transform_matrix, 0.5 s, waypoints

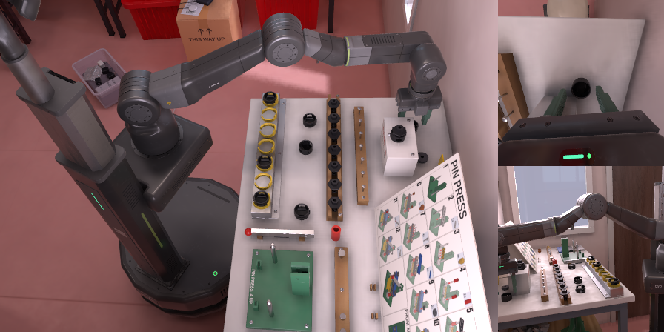R 435 -670 39, 0 0 -100, 53 -85 0, 56. Base. Camera -508 -820 1155, 44 37 -82, 51 -85 -11
matrix: 0.850 0.526 -0.003 0.435 0.526 -0.850 0.002 -0.670 -0.001 -0.003 -1.000 0.039; gripper: 0.056
base: 0.000 0.000 0.000

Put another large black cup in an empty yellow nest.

matrix: 0.850 0.527 0.001 0.436 0.527 -0.850 -0.005 -0.670 -0.002 0.005 -1.000 0.028; gripper: 0.016
